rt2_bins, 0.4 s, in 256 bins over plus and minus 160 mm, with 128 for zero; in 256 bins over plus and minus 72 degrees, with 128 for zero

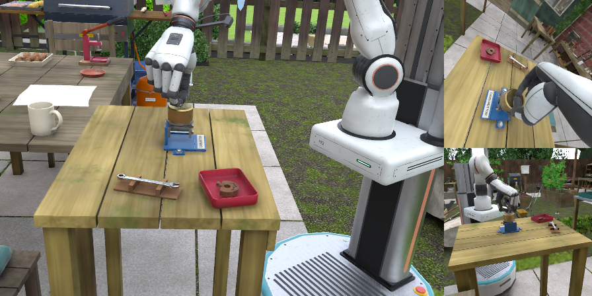R 606 -177 108, -1 0 -100, 75 66 -1, 0, tips 24 53 155, 26 78 157, 9 62 97, -14 58 86, -30 57 78. Base. Camera 1139 784 477, -53 -75 -40, -83 55 6

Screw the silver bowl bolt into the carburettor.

0 127 127 128 128 128 77 255 129 130 127 128 126 127 128 129 124 128 129 125 127 130 124 128 128 128
